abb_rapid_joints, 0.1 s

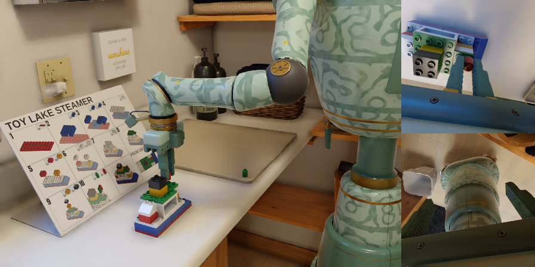R joints -1 2 -43 96 38 -114 80, 250 -35 15, 0 0 -100, 0 -100 0, 110. L joints -49 12 66 102 83 -105 32, -50 583 106, 0 0 -100, 82 -58 0, 14. Torso joints 528. Base. Camera -943 589 522, 94 -10 -34, -12 -99 -5
T_ROB_R: MoveAbsJ [-0.8,1.7,-42.7,95.9,37.5,-114.1,80.3], vmax, fine, tool0;
T_ROB_R: g_MoveTo 110.0;
T_ROB_L: MoveAbsJ [-49.2,12.4,65.6,102.5,82.8,-104.9,32.3], vmax, fine, tool0;
T_ROB_L: g_MoveTo 14.3;
Set_torso [527.6];
Set_base [0.0,0.0,0.0];

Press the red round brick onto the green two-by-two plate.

T_ROB_L: MoveAbsJ [-48.7,12.2,65.0,101.8,81.5,-104.4,31.9], vmax, fine, tool0;
T_ROB_L: g_MoveTo 0.4;
Set_base [-0.1,0.1,0.0];
